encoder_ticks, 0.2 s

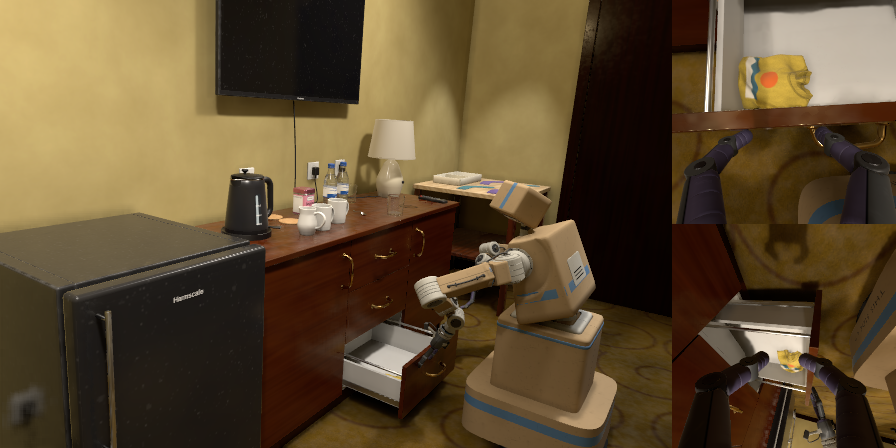R joints 73 51 -58 121 -63 -20 -35, 447 -165 364, 26 51 -82, -97 14 -22, 33, tips 0 -25 146, 0 25 147. L joints 96 48 -121 129 -45 -62 -118, 388 277 266, 44 0 -90, 0 -100 0, 71, tips 0 44 146, 0 -44 147. Torso joints 8. Base. Camera -396 2066 1232, 56 -80 -22, -81 -58 5
2874,2633,1384,3429,1334,1820,1650,33,0,-25,146,0,25,147,3142,2594,677,3510,1539,1347,707,71,0,44,146,0,-44,147,8,0,0,2048

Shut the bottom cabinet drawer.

2874,2633,1384,3429,1334,1820,1650,33,0,-25,146,0,25,147,3138,2609,678,3477,1643,1349,597,70,0,44,146,0,-43,147,8,0,0,2048
